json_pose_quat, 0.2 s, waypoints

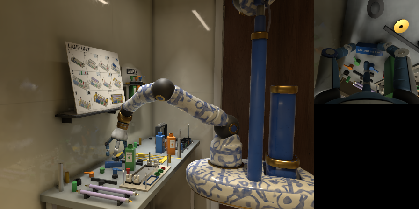R 615 42 55, 22 17 -96, -98 5 -21, 58, tips 0 -37 147, 32 18 147, -32 19 147. Base. Camera -36 1140 430, 35 -93 -8, -94 -35 0
{"arm": {"position": [0.615, 0.042, 0.055], "rotation": [0.139, -0.688, 0.712, -0.013], "gripper": 0.058, "thumb": [0.000, -0.037, 0.147], "index": [0.032, 0.018, 0.147], "middle": [-0.032, 0.019, 0.147]}, "base": [0.000, 0.000, 0.000]}

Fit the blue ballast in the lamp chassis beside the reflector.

{"arm": {"position": [0.615, 0.042, 0.043], "rotation": [0.136, -0.698, 0.703, -0.017], "gripper": 0.059, "index": [0.032, 0.019, 0.147]}}
